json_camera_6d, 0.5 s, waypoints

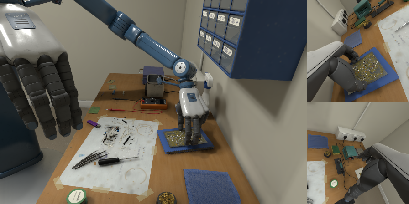R -207 9 409, -4 89 46, 71 35 -61, 136, tips 21 -15 175, 30 148 177, 6 149 178, -18 150 173, -40 147 146. L 136 136 841, -2 89 45, -22 -44 87, 84, tips 21 -14 177, 34 -118 178, 9 -121 178, -14 -60 79, -31 -59 72. Camera 538, 4 -89 -46
{"right": {"position": [-0.207, 0.009, 0.409], "rotation": [0.699, -0.304, 0.648, 0.714, 0.350, -0.606], "gripper": 0.136, "thumb": [0.021, -0.015, 0.175], "index": [0.030, 0.148, 0.177], "middle": [0.006, 0.149, 0.178], "ring": [-0.018, 0.150, 0.173], "little": [-0.040, 0.147, 0.146]}, "left": {"position": [0.136, 0.136, 0.841], "rotation": [-0.975, 0.084, -0.205, -0.221, -0.443, 0.869], "gripper": 0.084, "thumb": [0.021, -0.014, 0.177], "index": [0.034, -0.118, 0.178], "middle": [0.009, -0.121, 0.178], "ring": [-0.014, -0.060, 0.079], "little": [-0.031, -0.059, 0.072]}}

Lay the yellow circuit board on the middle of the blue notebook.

{"right": {"position": [-0.207, 0.009, 0.409], "rotation": [0.698, -0.304, 0.648, 0.714, 0.350, -0.606], "gripper": 0.136, "thumb": [0.021, -0.015, 0.175], "index": [0.030, 0.148, 0.177], "middle": [0.006, 0.149, 0.178], "ring": [-0.018, 0.150, 0.173], "little": [-0.040, 0.147, 0.146]}, "left": {"position": [0.136, 0.134, 0.840], "rotation": [-0.975, 0.087, -0.203, -0.221, -0.441, 0.870], "gripper": 0.095, "thumb": [0.021, -0.006, 0.177], "index": [0.034, -0.128, 0.178], "middle": [0.009, -0.128, 0.178], "ring": [-0.014, -0.057, 0.091], "little": [-0.030, -0.056, 0.081]}}
